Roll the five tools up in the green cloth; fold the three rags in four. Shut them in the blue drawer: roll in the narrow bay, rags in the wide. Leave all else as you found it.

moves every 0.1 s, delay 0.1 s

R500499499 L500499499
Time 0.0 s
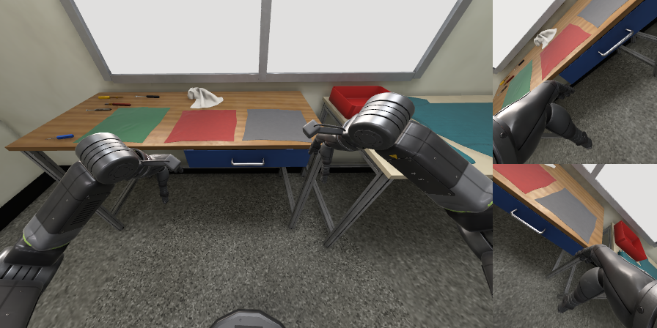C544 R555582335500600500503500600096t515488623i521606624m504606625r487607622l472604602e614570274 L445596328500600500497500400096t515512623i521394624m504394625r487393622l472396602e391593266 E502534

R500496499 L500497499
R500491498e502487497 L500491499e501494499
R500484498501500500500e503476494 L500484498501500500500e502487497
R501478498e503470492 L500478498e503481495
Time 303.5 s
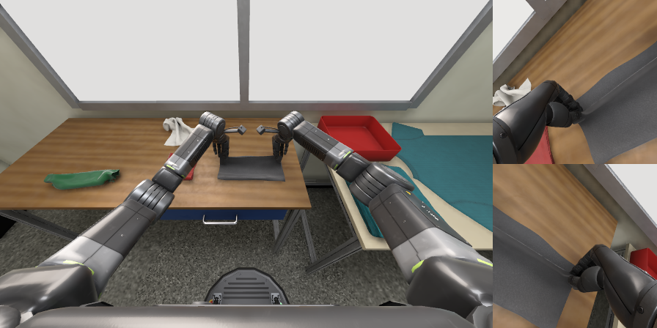C550 R537638380501597474497526597000t514539625i517551625m503548626r487547622l472549609e579583303 L478638381499597474495474404000t515458624i522450625m503452627r488453622l472451609e442594300 E500549

R502510509497500499500 L499511508496500500500
R501507505498500500500 L499507505
hold
L498500499500499501500
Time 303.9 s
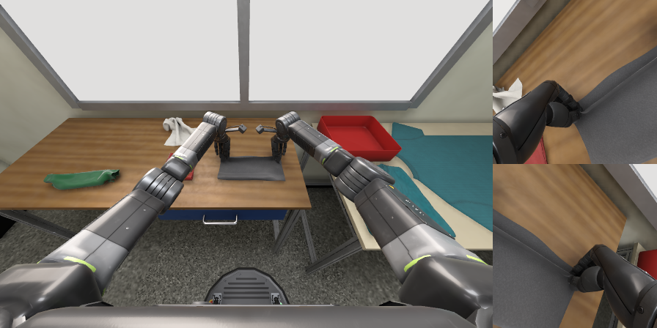C550 R537643383501595469497531595000t514539625i517551625m503548626r487547622l472549609e574582305 L478643384499595469495469405000t515458624i522450626m503451627r488453622l472451609e446590303 E500549

hold
L499499499500500500500
hold
hold
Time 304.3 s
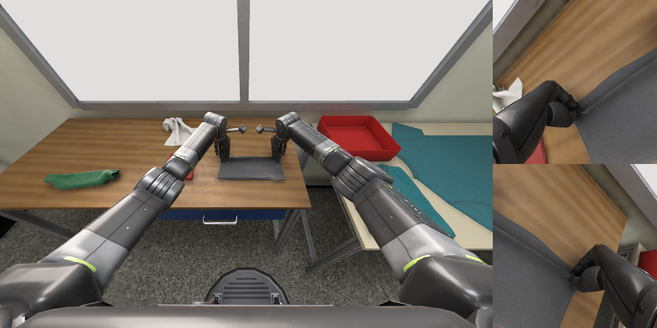C549 R537643384501595470497530595000t514539625i517551625m503548626r487547622l472549609e573582305 L478643384499595469496469405000t515458624i522450626m503451627r488453622l472451609e446590303 E500549

R501499500 L499499501
R500499500 L499499503
hold
hold
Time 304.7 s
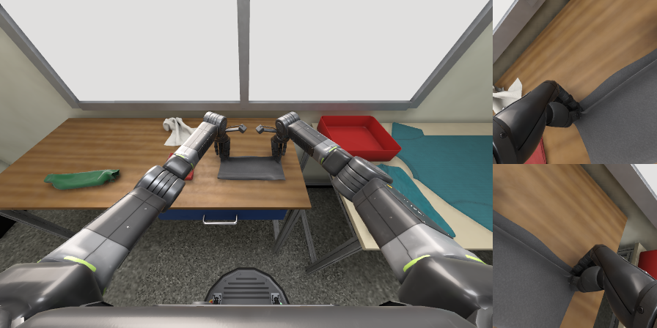C550 R537643384501595470497530595000t514539625i517551625m503548626r487547622l472549609e573582305 L478643385499595469496469405000t515458624i522450626m503451627r488453622l472451609e447589304 E500549

hold
hold
R501498499t504521491i502488495m501495497r500502500l499502500 L499498499t502481492i498511496m502505496r499498500l500498500
R501498500t502507496i503499499m501506499r500508500l499508501 L499498500t501495497i499499499m501494499r499489501l499492501
R501497500t501491499i502513500m500517500r499518501l499518501 L500497500t500511500i499486501m501488499r499480500l499481501
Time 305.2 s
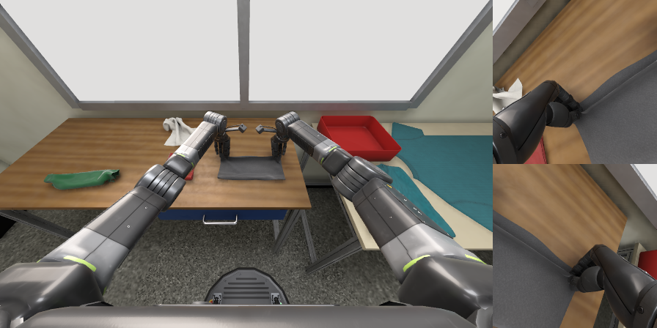C550 R537643384501595470497530595000t514539625i519552626m503549625r487550622l472552609e573582305 L478643385499595469496469405000t515458624i523449626m504449627r487450622l472449609e448588304 E500549

R500497500t501486500i502517500m500522502r500519500l500520500 L500497500t500518500i499486499m500485499r500484500l500480500
R499497500t500483501i502518500m501515501l501513499 L500497500t500520501i498483499m500486499r501492499
R498497500500500500500t500491501i501509500r501507499l501507499 L500497500t500510500i499490499m500490499r501494500l501494499
R499497500t500497500m501501499 L500497500t500503500i500495500m500495500
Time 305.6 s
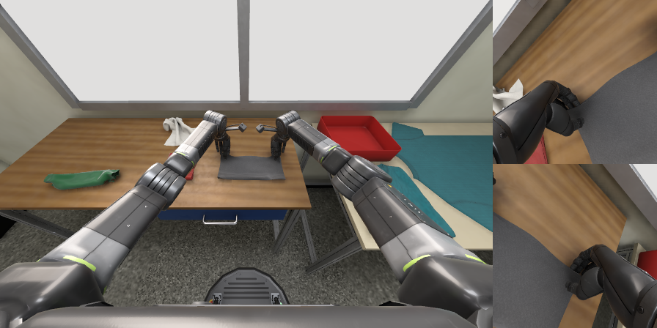C550 R537642385501595470497530595029t515525624i521569626m504569626r487568622l472570609e573582305 L478642386499595469496469405027t515475624i521433625m504434625r487435622l472429610e448587304 E500549

Ri500499500m500500499 L500497500r500496500
R500498500
L500498499i500501500
L500498499
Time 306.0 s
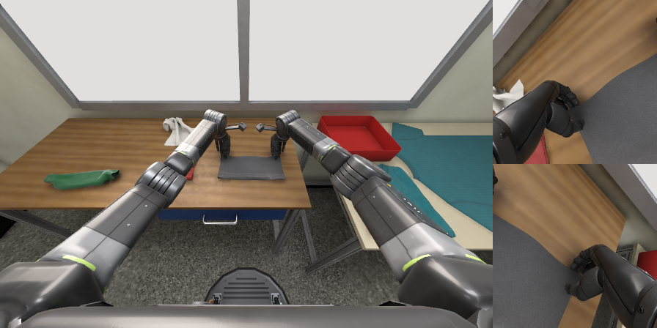C550 R537642385501595469497531595030t515524624i521569626m504569625r488570621l472572609e572581306 L478642386499595469496469405031t515476624i521430625m504430625r488430622l472429609e448586305 E500549

R499498499
hold
hold
hold
hold
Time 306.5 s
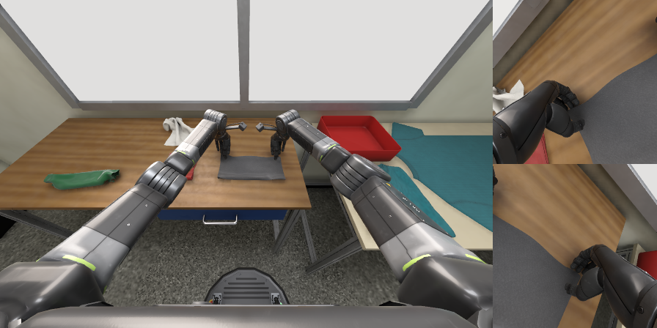C550 R537642385501595469497531595030t515524624i521569626m504569625r488570621l472572609e572581306 L478642386499595469496469405030t515476624i521431625m504430625r488430622l472429609e448586305 E500549

hold
R499498498
hold
R500499498
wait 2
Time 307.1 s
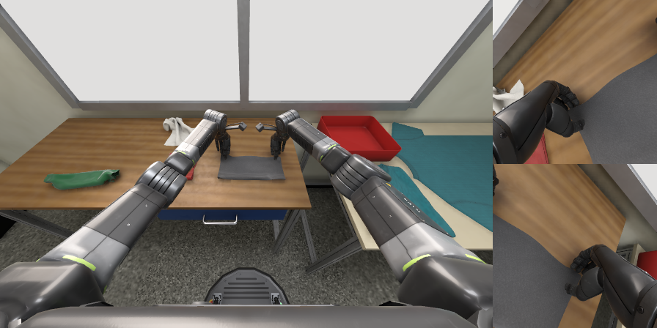C550 R537642385501595469497531595030t515524624i521569625m504569625r488570621l472572609e572581306 L478642386499595469496469405030t515476624i521431625m504430625r488430622l472429609e448586305 E500549

R500495500 L499497499
R500491502 L499496500
R500486503 L499494501
R500484503 L500493501
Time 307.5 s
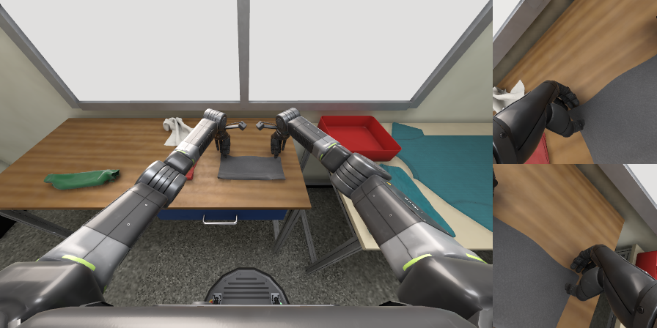C550 R537640386501595469497531595030t515524624i521569626m504569625r488570621l472572609e572580306 L478641387499595469496469405030t515476624i521431625m504430625r488430622l472429609e448586305 E500549

R501485500500495500500 L500491501
R501489496501490501500 L500490501
R502493494502487502500 L501489501
R502496494502485502500 L502489500
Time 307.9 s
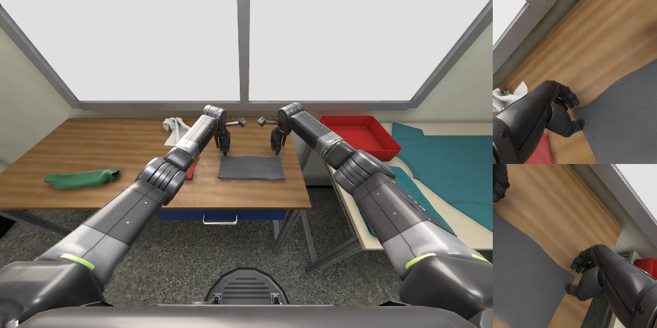C550 R538634386504596471485529595030t515524624i521569625m504569625r488570621l472572609e575579306 L478637388499595469496469405030t515476624i521431625m504430625r488430622l472429609e449583306 E500549

R501497495502484502500e509498498 L503491498501500500500
R501497494501484502500e509498498 L504492496503499500500
R501496493502484502500 L504494493504498501500
R501497492502484502500 L504496491504497501500
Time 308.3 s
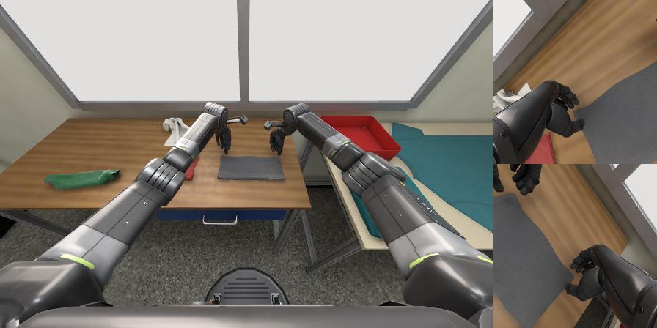C550 R538634384508597475462526589030t515524624i521569626m504569625r488570621l472572609e580579305 L480634387499596472497472404030t515476624i521431625m504430625r488430622l472429609e447586305 E500549

R501497492502484502500 L505496491504497500500
R502499492501484502500 L505498491504498500500
R502499492501484502500 L505499490504498500500
R502498493502484502500 L505499490504498500500e493509494
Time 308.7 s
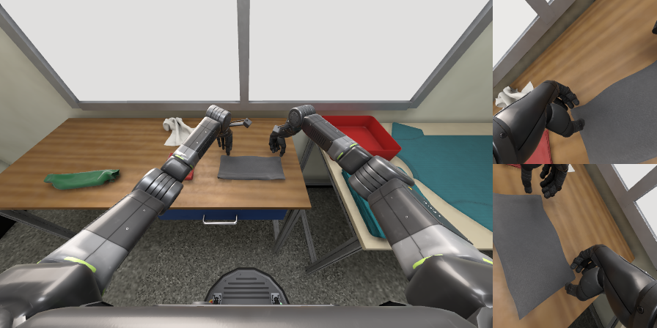C549 R539633382510597479444523579030t515524624i521569626m504569625r488570621l472572609e582580304 L482634385499598478501478402030t515476624i521431625m504430625r488430622l472429609e445591303 E500549

R502497492502484502500 L506498490504498500500
R501497492502485502500 L506498491504498500500
R501498492501484502500 L505498491504498500500
R502498492501484502500 L505498490504498500500
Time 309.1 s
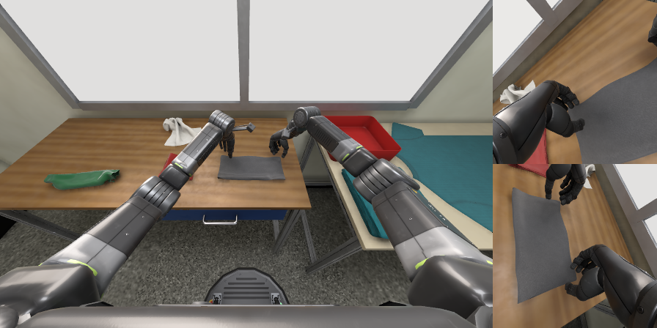C549 R540633379512598485426519564030t515524624i521569625m504569625r488570621l472572609e585581302 L484634381500599484504484401030t515476624i521431625m504430625r488430622l472429609e442595300 E500549

R502498492502484502500 L505498490503498500500
R502498492502485502500 L506498491503498500500
R501498492502484502500 L506498491504498500500
R501498492502484502500 L506498491504498500500
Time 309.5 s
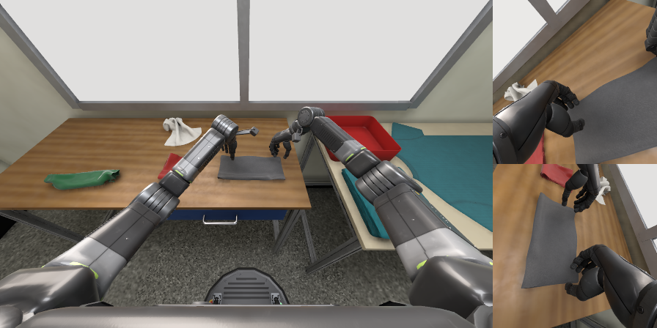C549 R541633376512599490412515545030t515524624i521569625m504569625r488570621l472572609e586582301 L487633378500599489507489401030t515476624i521431625m504430625r488430622l472429609e441599297 E500549

R501498492501484502500 L505499491504498500500
R502498492501484502500 L505498491504498500500
R502498493502484502500 L505499490504498501500
R502498493502485501500 L505498491504498501500
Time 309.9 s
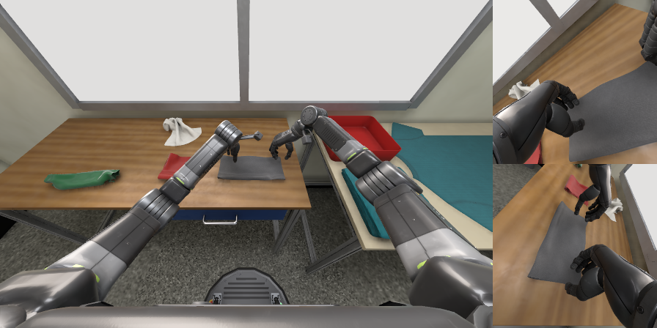C549 R542632373510599496403511520030t515524624i521569626m504569625r488570621l472572609e587582301 L490633374500600496511496401030t515476624i521431625m504430625r488430622l472429609e441603294 E500549

R501498493501487501500 L504498492503498500500
R500498494501489501500 L503499493502498500500
R500498495501491501500 L502499495502499500500
R500498496501494501500 L502498496
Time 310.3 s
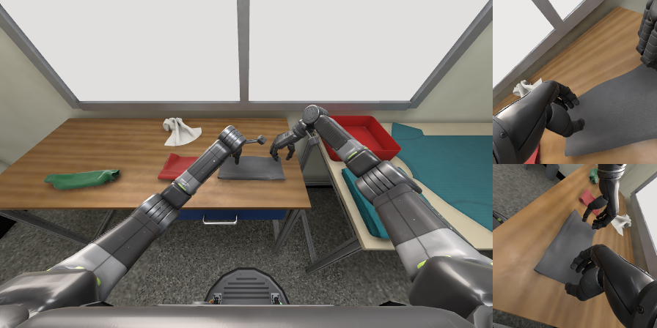C549 R542632371509600499401509505030t515524624i521569625m504569625r488570621l472572609e586582301 L491633372500600500513500401030t515476624i521431625m504430625r488430622l472429609e441605292 E500549

R500498498500497500500
L500499498
R499499499500500500500
hold
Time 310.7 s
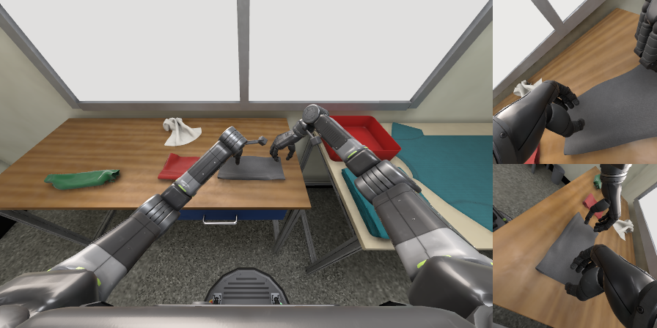C549 R542632371509600500400509501030t515524624i521569626m504569625r488570621l472572609e586582302 L492633371500600501513501401030t515476624i521431625m504430625r488430622l472429609e441605292 E500549

Rt500498500i500503500m500503500r500503500l500503500 Lt500503500i500496500m500497500r500497500l501496500
R500499499t500495500i500505500m500505500r500505500l500505500 L499500499t500509500i500491500m500491500r500491500l501491500
R499501499 L499502499t500514500i500486500m500486500r500487500l501487500
R499503499 L499504499501499500500t500517500i500484500m500484500r500483500l500484499
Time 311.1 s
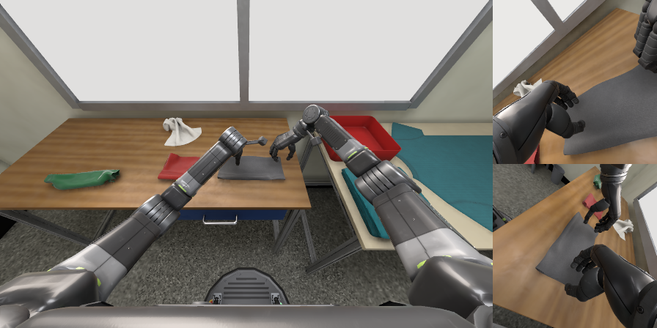C549 R543632371509600500400509501036t515521624i521573626m504573625r488574621l472576609e586582301 L492633371500600501513501401042t515482624i521425625m504425625r488424622l473422609e441605292 E500549

R499505499 L499505500t500517500i500483500m500484500r500484500l500485497
R499506499 L499506500i500489500r500489500
R499507499 L499507499
R499508499 L500508499l499497499
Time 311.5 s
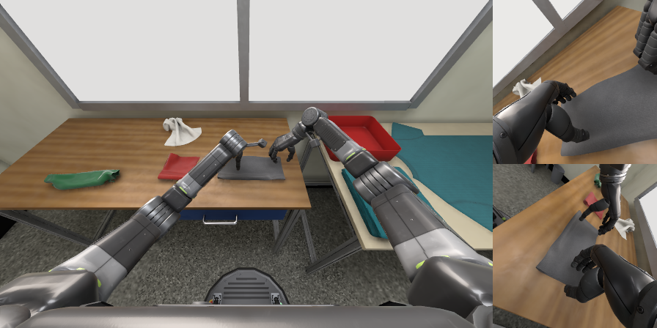C549 R542636371509600500400509501040t515519624i521574626m504574625r488575621l472577609e585583301 L492636371500600501514501401079t515500624i521406625m504406625r487406622l473408608e441607291 E500549

R499508499 L499508500
R498508499 L499508500
R498508499 L499508499
R498508499 L499508499
